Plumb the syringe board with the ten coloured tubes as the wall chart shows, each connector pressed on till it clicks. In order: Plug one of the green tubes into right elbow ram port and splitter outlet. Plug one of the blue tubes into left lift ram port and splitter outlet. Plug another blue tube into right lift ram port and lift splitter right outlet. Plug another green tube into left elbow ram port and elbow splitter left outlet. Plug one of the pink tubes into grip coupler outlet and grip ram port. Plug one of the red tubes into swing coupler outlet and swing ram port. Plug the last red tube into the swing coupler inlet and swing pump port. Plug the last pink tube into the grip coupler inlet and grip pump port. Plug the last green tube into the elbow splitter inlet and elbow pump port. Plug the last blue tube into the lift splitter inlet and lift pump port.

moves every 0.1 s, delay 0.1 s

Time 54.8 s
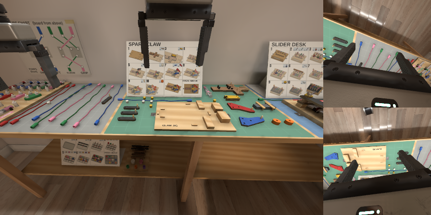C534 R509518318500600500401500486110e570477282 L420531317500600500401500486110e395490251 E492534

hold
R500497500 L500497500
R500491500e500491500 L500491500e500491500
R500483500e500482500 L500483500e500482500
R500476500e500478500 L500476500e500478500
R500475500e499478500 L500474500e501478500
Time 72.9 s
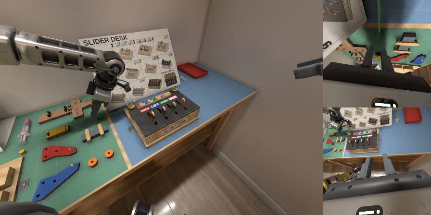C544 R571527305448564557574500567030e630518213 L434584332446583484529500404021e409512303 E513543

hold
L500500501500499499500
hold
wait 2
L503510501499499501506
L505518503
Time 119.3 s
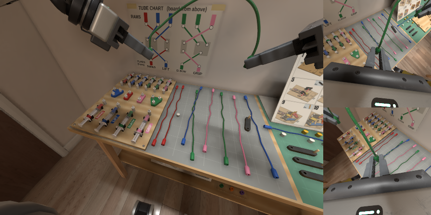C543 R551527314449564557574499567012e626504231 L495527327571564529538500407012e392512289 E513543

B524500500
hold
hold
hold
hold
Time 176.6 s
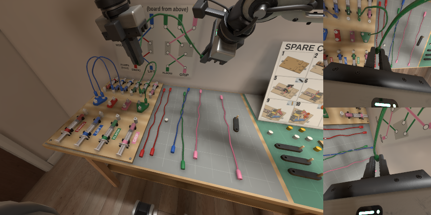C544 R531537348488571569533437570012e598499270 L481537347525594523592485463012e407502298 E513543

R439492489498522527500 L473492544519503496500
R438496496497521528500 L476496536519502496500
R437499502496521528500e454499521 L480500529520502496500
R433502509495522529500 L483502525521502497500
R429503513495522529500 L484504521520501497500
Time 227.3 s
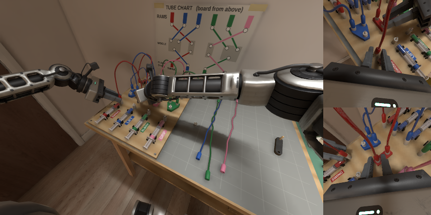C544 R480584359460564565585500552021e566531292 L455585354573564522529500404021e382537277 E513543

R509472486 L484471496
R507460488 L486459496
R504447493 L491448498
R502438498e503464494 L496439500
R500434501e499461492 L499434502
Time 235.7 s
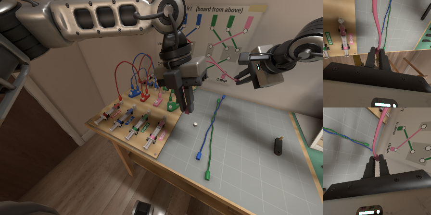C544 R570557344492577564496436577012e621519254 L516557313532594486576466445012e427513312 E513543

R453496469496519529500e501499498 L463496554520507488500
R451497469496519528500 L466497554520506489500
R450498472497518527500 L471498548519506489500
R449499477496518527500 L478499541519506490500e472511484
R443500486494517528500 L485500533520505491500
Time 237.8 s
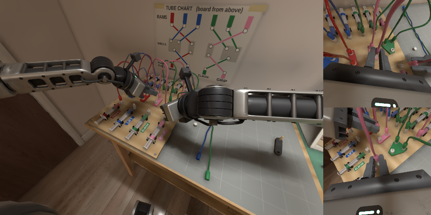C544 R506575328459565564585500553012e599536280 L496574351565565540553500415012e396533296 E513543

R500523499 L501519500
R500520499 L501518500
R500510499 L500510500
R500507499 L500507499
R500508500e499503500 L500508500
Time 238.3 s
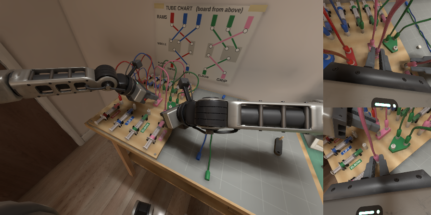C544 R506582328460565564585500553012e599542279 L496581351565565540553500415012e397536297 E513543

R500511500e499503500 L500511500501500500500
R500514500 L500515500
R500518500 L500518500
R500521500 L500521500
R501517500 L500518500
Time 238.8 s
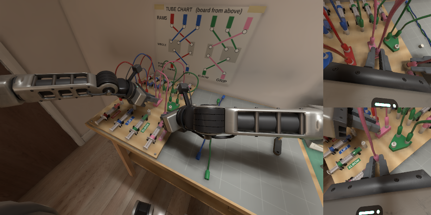C543 R506586329459563566585500553012e599545279 L496584352566562542553501415012e397538297 E513543

hold
hold
hold
R500509500 L500509500
R500502500495500498510 L500503500496500503510
R500501500496500499509 L500501500497500503509
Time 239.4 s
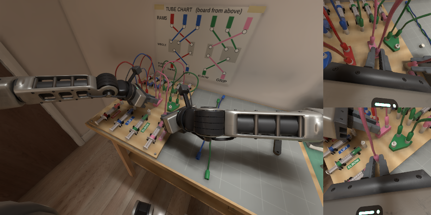C544 R506585328459563565585500553013e599544279 L496584351566563542553501415012e396538297 E513543

hold
hold
R501498499 L499498499
R505492494 L494492496
R508483488 L488484493
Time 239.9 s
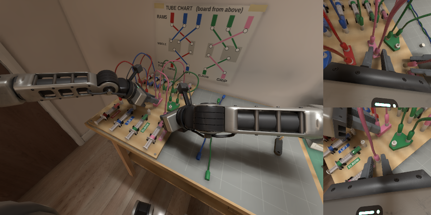C544 R506584327459565564585501553021e600543278 L495583350564565540553500415021e396536296 E513543

R508470487e509477496 L486470492
R507458489 L488457493
R505446493 L492448496
R506443497500500499500 L496448498499500500500e498481496
R516461501501497494500 L498464495496499502500
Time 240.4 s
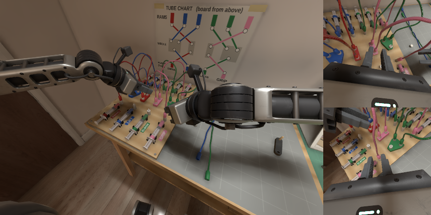C544 R510563322459565564585501553021e604527276 L490563347564565541553500415021e391529291 E513543

R531482505503493488500 L499483491491499504500
R551494512506488479500 L501494485484497506500
R564497517507483472500e529485465 L502497480480496509500
R563499522506481470500e523488470 L505498475479496511500
R556500527505480470500e512492482 L508499472479495512500
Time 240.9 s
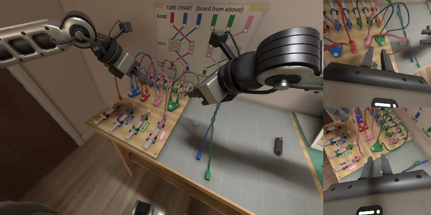C544 R534555328470572562566469568021e616519261 L490555340555580525558485420021e397522296 E513543

R549502533503479470500e503494494 L516502466480494513500
R545503538502478471500e496493503 L525502459480493513500
R542506541501478470500 L533504454480493514500
R541506541501478470500 L537505453480494514500
R538507539501478470500 L538506456481494514500
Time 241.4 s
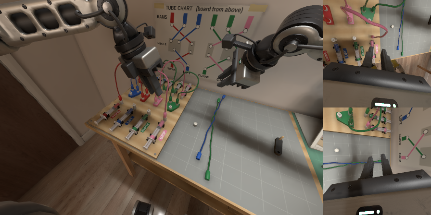C544 R559556347489581557510444582021e614516263 L503556318531595496572474436021e418512308 E513543

R536509535500477470500 L538508459481493515500
R535515532497476471500 L540514462482493517500
R535522530495475471500 L542521464483493518500
R532528527494476471500 L539527468484493518500
R525532522493477473500 L533530473486494517500
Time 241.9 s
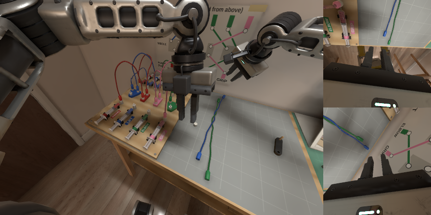C544 R579564365509585552447460575021e606518273 L524563297503594466587481454021e454512315 E513543

R514533514492478476500 L521531481487495516500
R506532507492480478500 L510530489489495515500
R501529504493483482500 L502528495491496513500
R500525502494487486500 L500524497493497511500
R500516500497493492500 L500515498
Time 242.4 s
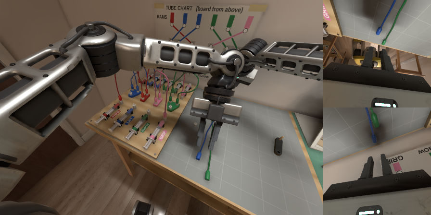C544 R585581370526585546414498552021e598523280 L532579289481582446594499465021e472524313 E513543

L500505499500499502500
L500500500
R500499500500500500500 L500500501500500500500
hold
L500500500
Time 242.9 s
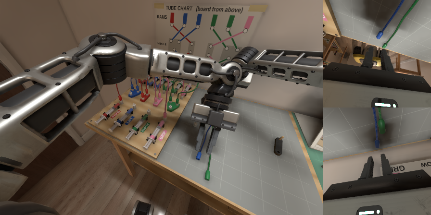C544 R585583370528585545412503548021e598524280 L532582289479580444594502466021e473525313 E513543

R499502500501500499505 L501501500500500500506
R496509499506500498500 L501510501498499500500
R493516498510500497500 L501519502495499500500
R494517498509500498500 L501521503495499500500
R496515498506500499500e501503500 L500518502497499500500
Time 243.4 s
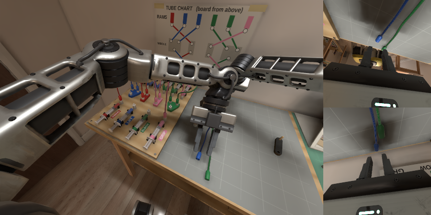C544 R583588370531579553412501548026e600526279 L532587290479578440594500467027e474531313 E513543

R499512499 L500514500
R499509500 L500510500
R500508500 L500508500
R500506500 L500506500
L500503500
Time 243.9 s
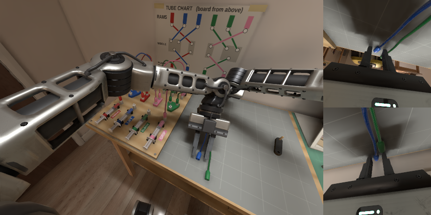C544 R583593370531577556413500549026e599527279 L532593290480577439595500468027e474534313 E513543

hold
R500503500500500500474 L500502500500500500473
hold
hold
hold
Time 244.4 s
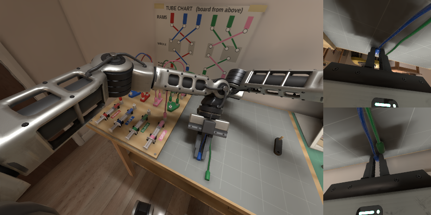C544 R583593370532576557413500549012e599527280 L532593290480577439595500468012e474534313 E513543

hold
hold
R499494499 L501493501
R498485499 L502484502
R495475499500497500500 L506475501500497500500
R491473499500494500500 L512473499500494500500
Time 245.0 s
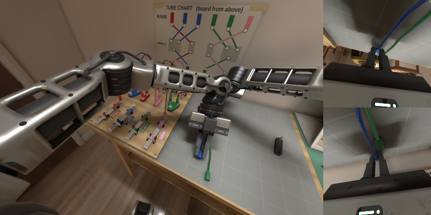C544 R582589369531576557412500548012e600524278 L533589290480577439595500468012e474531313 E513543

R485480502500489500500 L521481496500489500500
R480490505500485500500 L528491492500485500500e509493496
R478497508500482500500 L531497490500482500500
R478501509500481500500 L531501488500482500500
R482511509500485501500 L526511488500484499500
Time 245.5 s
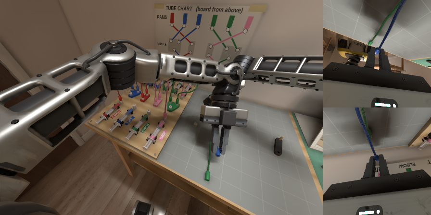C544 R571582372513576563402500521012e601522278 L548582286497577436600500496012e479528311 E513543

R487521508500489501500 L519521490500488499500
R493522506500494500500 L509522494500494500500
R498518503 L503518497
R500513501 L500513499
R500510500 L499510499
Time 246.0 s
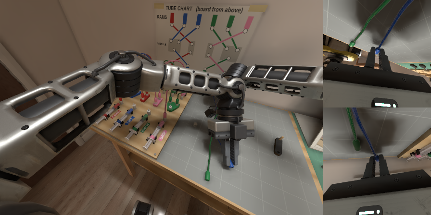C544 R568591375507577564401500510012e599528280 L553591283505577436600500507012e480534310 E513543

R500505500 L500506500
R500502500 L500502500
hold
hold
R500498500501500500510 L500499501500500500510
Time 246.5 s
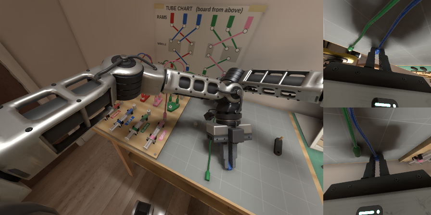C544 R568593375507577564401500511012e598529280 L553593283505577436600500507012e480534310 E513543

R500496500 L500497501
R501491500 L499490500500501499500
R500487500499501500500 L499483500501502499500
R500484500499502500500 L499482500502504500500
R500484500499503500500 L498484498502506500500
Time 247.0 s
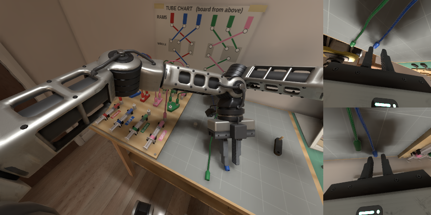C544 R568588375508577564401500512022e599526280 L552587283503578437600499504022e480531311 E513543

R503488496498505500500 L490489495502509500500
R504491492497507501500 L480494491503513500500
R508495484496510501500 L473496488504515500500
R511496479495512501500 L469496485504515500500
R512497478495512501500 L470497486503514500500
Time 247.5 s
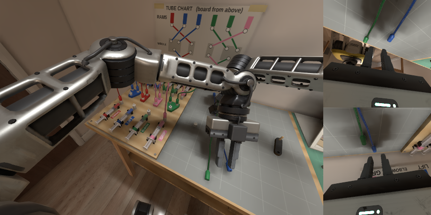C544 R571584368516580557404500527022e601522278 L541583278490582443598499481022e476525312 E513543

R510498481496510501500 L475498489503512500500
R506499489497506500500 L486499494502507500500
R502500496
L500500500
R500500500500500500500
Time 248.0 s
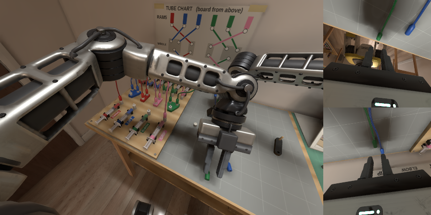C544 R574583363521583552407500536022e602520276 L535583275484583447595499470022e473523313 E513543

hold
hold
R499511499504501499496 L500509501495499502504
R498521498508501497500 L501518503491497503500
R498523499507500498500 L501520503493497503500
R499516500504500499500 L500516501496499502500
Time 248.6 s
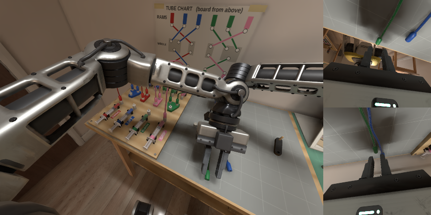C544 R573589362523578559407500537018e603523276 L535589275483578439596500473026e474529313 E513543

R500511499 L500512500
R499507500500500500520 L500510501
R495504502 L500508501
R492502503 L500506500
R493501502
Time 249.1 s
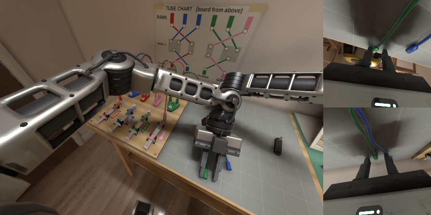C544 R572593363524577560407500538038e601525278 L535594276482576438596500473026e475533313 E513543

R497500501
R500498500
R502496499500499500480
R505497498
R507500498
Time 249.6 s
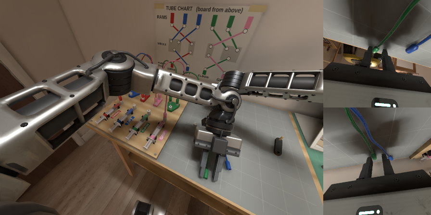C544 R572591363523577560407500537018e602525277 L535594276482576438596500473025e475533313 E513543

R505503498
R502506499
R500507500
R500505501
R500503500
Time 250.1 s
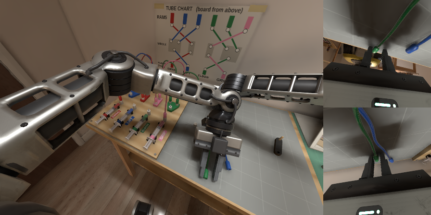C544 R573593362523577560407500537018e603526277 L535594276482576438596500473026e475533313 E513543

hold
hold
R500503500500500500482 L500502500500500500474
hold
hold
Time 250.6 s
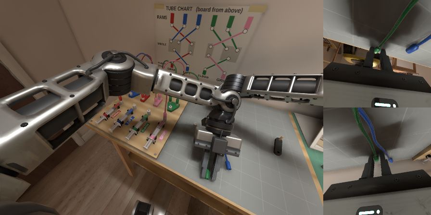C544 R573593363524576560407500537012e603526277 L535594276482576438596500473012e475533313 E513543

hold
hold
hold
R499492499500502504500 L499491502501500497500
R498480497501505508500 L498480504502501494500
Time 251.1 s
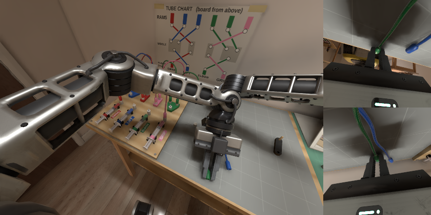C544 R573593362523577560407498538012e603525276 L535592276483577438596499473012e474532313 E513543

R498469496502506510500e509484490 L498470506504502492500
R497467495502507512500 L498467507504503490500
R496466495502509514500 L497466509504504489500
R495466494502510516500 L494466512506505487500
R492465492502513521500 L484466519509506484500
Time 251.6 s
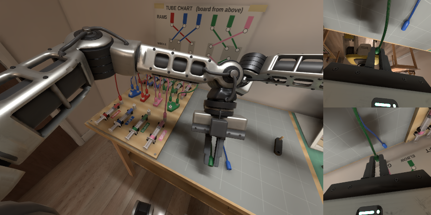C544 R571575359513579560418475551012e608518270 L533575280496584446592482466012e463521315 E513543

R487465490501516526500 L474465525511508481500
R481466489501518529500 L466466531513509478500
R478469489500520531500 L462468535514510477500
R475472489498520531500 L464472535516510479500
R473476489496519529500 L467476535517509482500
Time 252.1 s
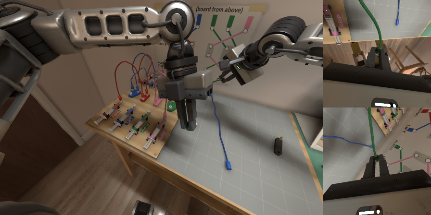C544 R561557353491579560464441572012e613517265 L516557297525591467573460444012e430515313 E513543

R470478489494518528500e499496500 L469477535518509483500
R467478489492517529500e497495502 L470478536519509484500
R463480489492517529500e496496503 L471481537519509485500
R461483490492517528500 L473484536519509485500
R459489491491517528500 L476489535520509484500e464512476
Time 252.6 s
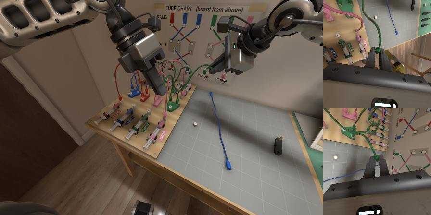C544 R542546347468576557522448582012e611515266 L499546317549587493549465420012e406519303 E513543

R457495491489518529500 L478494534522508485500e466515475
R449500492486519531500 L481501535525508486500e470518475
R445504494483518532500 L484504535527507487500
R454508496486514526500 L488508528523506490500
R470513498491509517500 L492513518516504493500
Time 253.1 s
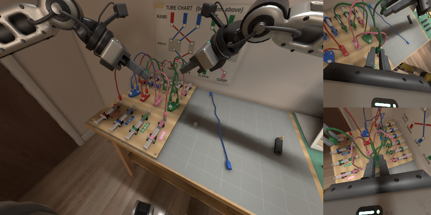C544 R516546344447567552565492575012e605518274 L490546335570569519531495405012e391528290 E513543

R485533499495504509500 L497533508508502496500
R495552499 L499552502
R500555500 L500555501
R501546500e501520501 L500547500
R500533499 L500534499
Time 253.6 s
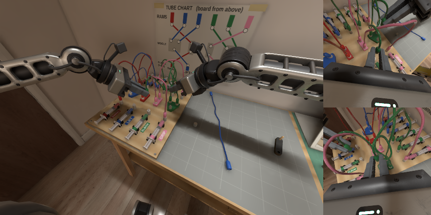C544 R512569344444565551568501573012e604531276 L489570337573565522529500404012e388535286 E513543

R500522499 L500522499
R500511499 L500511500
R500503500
hold
hold
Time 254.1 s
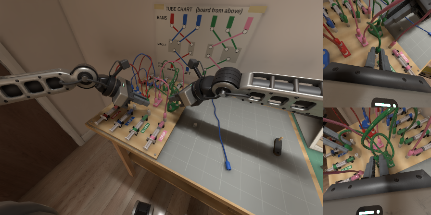C544 R512576343444565552568501573012e604534276 L489576337573565522529500404012e388537286 E513543

R499511500 L500510498
R499520499 L500520497
R499518499 L500518498
R500509500 L500510499
R500506500 L500507499
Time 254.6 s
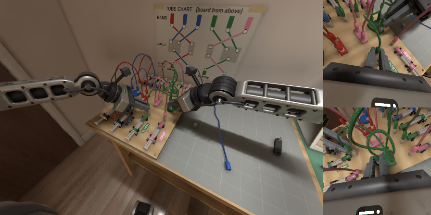C544 R512582343444565552568501573012e603538276 L489583336573565522529500404012e388539286 E513543

R500508500 L500508500
R500511500 L500510500
R500515500 L500514500
R500519500e498507501 L500518500
R500522500e497506502 L500521500
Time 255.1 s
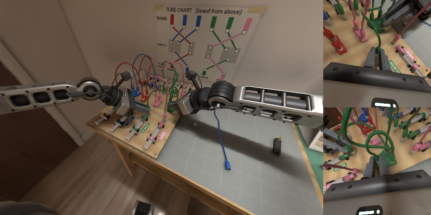C543 R512585344443563553568500573012e604541276 L489586337574563524529501404012e388540286 E513543

R500518500 L499517499
hold
hold
R500510500 L500509499
R500503500496501497510 L500502499497500504510
R500502500497501498509 L500500499
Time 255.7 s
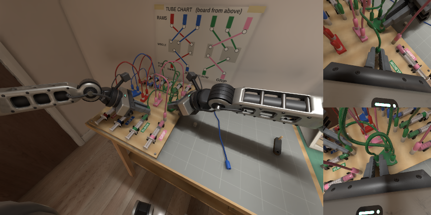C544 R512585343443563553568500573013e604540276 L489585337574563524530501404013e388540286 E513543

R499498501499500499500
hold
R501498499 L499498500
R506492495 L493493498
R511483490 L486484496
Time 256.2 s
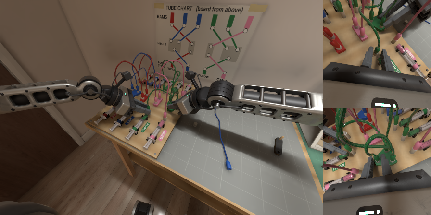C544 R512584342444565552568501573021e604538275 L489585336573565522529500404022e387539285 E513543

R512471489 L484470496
R511459491 L486459497
R507448495e507469493 L491447499e497493494
R505446498500499499500e503468495 L497443499499500500500e499485501
R515462503503496494500 L503461493493497501500
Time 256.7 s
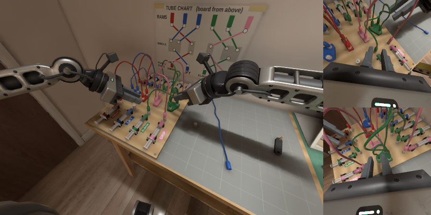C544 R518561338444565552568500573021e609526271 L482561334573565522530500404022e384533280 E513543

R530482508507492486500 L510481486486494503500
R546493516512486476500 L521494477475491505500
R555496522515481469500 L529497471468488507500
R554499525514479468500 L534499468469486510500
R546501525510479470500 L536501467472485512500e536481536
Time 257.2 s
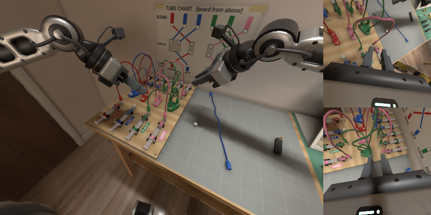C544 R539555346459574553542463583021e613520266 L492555323564577505545468417022e394528294 E513543

R541503526508479470500 L540503466474484513500
R538503526508479470500 L544505465475484513500
R534505526507479471500 L547506465476485513500
R530507526507480471500 L548507466476485513500
R524508525505480472500 L549509467478485514500
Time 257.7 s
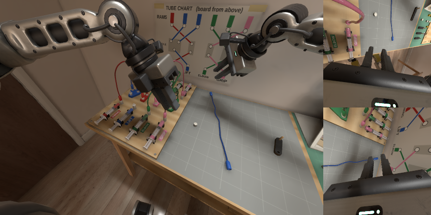C544 R560557360482583553482445581021e608518271 L515557304545587481575452455022e422519312 E513543

R519511524502480473500 L551511469480485515500
R516516524500480475500 L554516470482486516500
R514522522499481476500 L556522470484486517500
R512526519499482476500 L551526473485487517500
R508527515499482477500 L541528478486487516500
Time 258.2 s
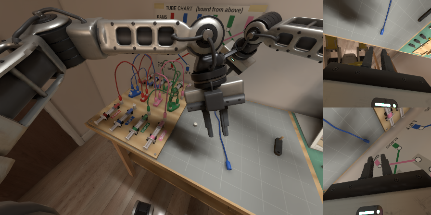C544 R570565372503586551431465564021e598519279 L544566287525588459595470493022e461519315 E513543

R504529510498483478500e484506511 L525529486488487515500
R502529505497484480500e486505509 L512529492489489515500
R501527502496486482500 L504528496490490514500
R500524501496488485500 L502525498493492512500
R500515500497493492500 L500515500496496507500
